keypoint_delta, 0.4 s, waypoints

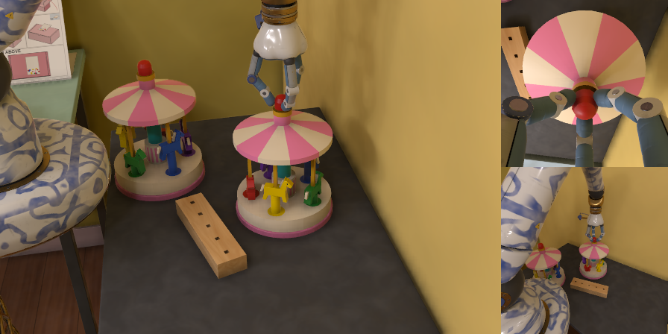R 33 517 1010, 0 100 0, 99 0 -17, 21, tips 0 -18 146, 16 10 146, -16 9 145. Base. Camera 759, -2 55 84, 100 4 0

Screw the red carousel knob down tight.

R500501501529501514472501482t500511495i485491492m514491492 B500500500
